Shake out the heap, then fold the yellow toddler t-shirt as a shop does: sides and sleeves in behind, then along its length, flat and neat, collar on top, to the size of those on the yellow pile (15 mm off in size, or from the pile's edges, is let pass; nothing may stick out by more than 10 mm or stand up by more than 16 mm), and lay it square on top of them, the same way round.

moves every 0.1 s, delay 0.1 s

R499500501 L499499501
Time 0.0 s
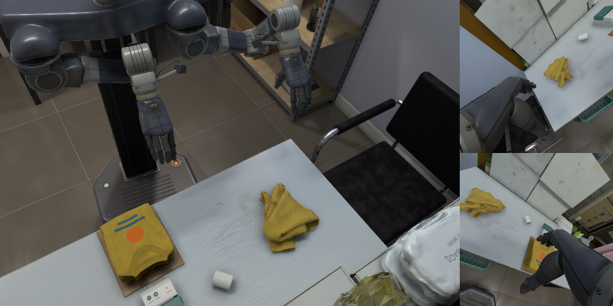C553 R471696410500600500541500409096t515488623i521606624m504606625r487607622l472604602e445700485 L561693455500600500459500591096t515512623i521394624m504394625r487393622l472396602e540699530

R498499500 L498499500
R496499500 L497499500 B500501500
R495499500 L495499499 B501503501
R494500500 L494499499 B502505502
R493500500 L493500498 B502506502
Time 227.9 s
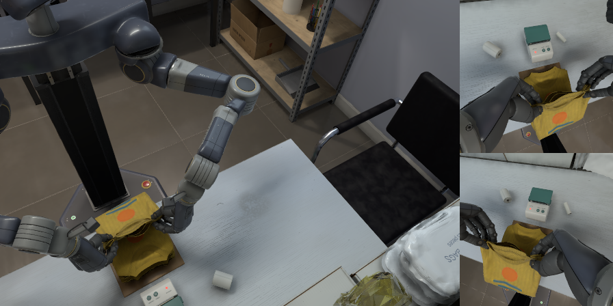C553 R440726348518567572541561432003t515538624i522555625m504557625r488551622l473553610e339678335 L467726364423559525464428560002t515461624i522443625m504443625r488448622l472446609e524680443

R504509492506500504500 L505509492506500503500
R504509493505500503500 L504509493506500503500
R504508494505500503500 L504509494506499503500
R503508494506500504500 L503508495505500503500
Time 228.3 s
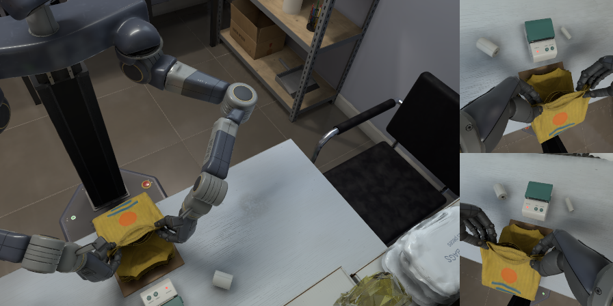C553 R442731345515562577537569438003t515538624i522555625m504557625r488551622l473553610e345680334 L470730361420552530468421552002t515461624i522443625m504443625r488448622l472446609e522682437

R503507495506500504500 L503507495505500503500
R503506496505500503500e512501498 L502506495505500503500
R503506497505500502500e513501498 L502506496505500503500
R502505497504500503500 L502506497505500503500
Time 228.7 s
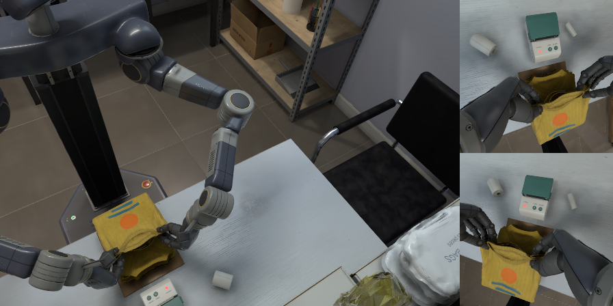C553 R443734342512555583534576444003t515538624i522555625m504557625r488551622l473553610e350682333 L471733358418546534472416546002t515461624i522443625m504443625r488448622l472446609e519684432

R501505497504500503500 L502505497504500503500
R501504497504500502500 L502504498504500502500
R501504498504500502500 L501504498504500502500
R501504498503500502500 L501504498504500502500
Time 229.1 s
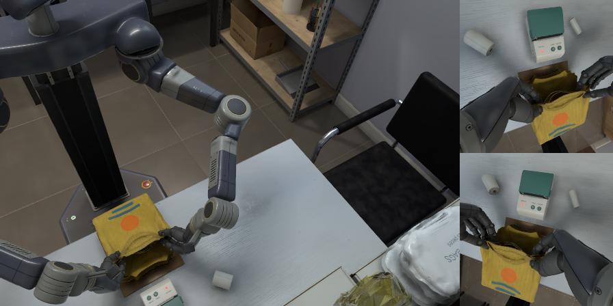C553 R444736341509550586531581450003t515538624i522555625m504557625r488551622l473553610e354683333 L472736357416540537476411540002t515461624i522443625m504443625r488448622l472446609e517685428

R501503499503500502500 L501503498503500502500
R501502499503500502500 L501502499503500502500
R501502499502500502500 L500502500
R500501500501500501500 L500501500501500501500
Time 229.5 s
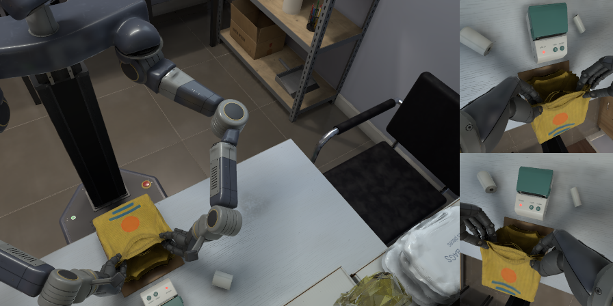C553 R445737340508546588528584454003t515538624i522555625m504557625r488551622l473553610e358684333 L473737356415535539478409535002t515461624i522443625m504443625r488448622l472446609e515686425

hold
L499499501
hold
hold
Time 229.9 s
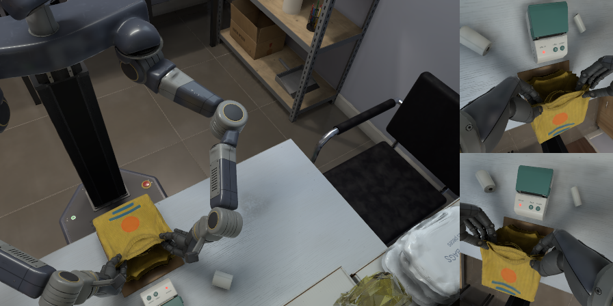C553 R445738340508546589527585454003t515538624i522555625m504557625r488551622l473553610e358684333 L472737356414534539479409535002t515461624i522443625m504443625r488448622l472446609e515687424

hold
hold
R499499502
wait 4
R501500500502500500500 L501500500501500500500
